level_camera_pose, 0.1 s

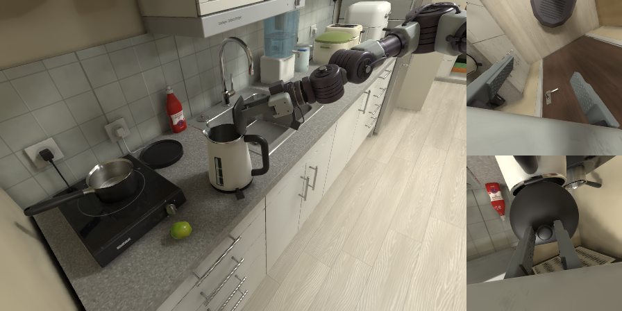R 2 313 614, -91 35 22, -23 1 -97, 33. L 310 94 124, 0 100 0, 7 0 -100, 104. Camera 1495, -6 61 79, 100 9 0
R501578403409535522477501403033 L578524281500600500507500400104

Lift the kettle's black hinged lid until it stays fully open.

R503578403409535523476501403069
